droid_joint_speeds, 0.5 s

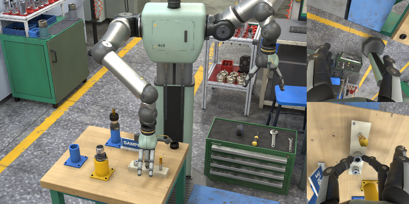R joints 91 11 -114 71 -66 6 154, 608 -75 50, 5 0 -100, 100 -5 5, 19, tips 0 -20 145, 23 93 138, 0 17 146, -23 91 139. L joints -8 132 13 121 -68 36 -134, 413 397 334, 0 0 -100, 0 -100 0, 126, tips 0 76 145, 23 -74 147, 0 -74 147, -23 -74 147. Torso joints 805. Base. Camera 1929 85 1087, -87 -9 -49, -9 100 -2

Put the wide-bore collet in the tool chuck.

[0.32, 0.30, 0.06, 0.23, -0.20, 0.17, -0.11, 0.97, 0.000, 0.000, 0.000, 0.000, -0.009, 0.006, 0.000, 0.000, 0.000, 0.000, -0.018, 0.009, -0.01, 0.00, 0.00, 0.00, 0.01, -0.01, 0.01, 0.00, 0.000, 0.000, 0.000, 0.000, 0.000, 0.000, 0.000, 0.000, 0.000, 0.000, 0.000, 0.000, 0.004, 0.000, 0.000, 0.000]
